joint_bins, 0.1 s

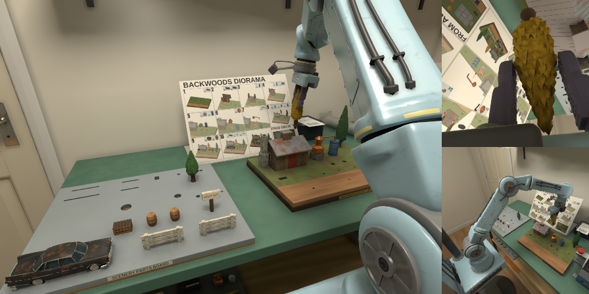R joints 11 39 -22 74 -1 86 42, 613 -200 203, 4 17 -99, -97 24 0, 34. Torso joints 518. Base. Camera -37 244 370, 88 -26 -39, -29 -96 -3

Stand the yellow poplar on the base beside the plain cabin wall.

131 132 129 131 133 120 126 114 128 128 128 128
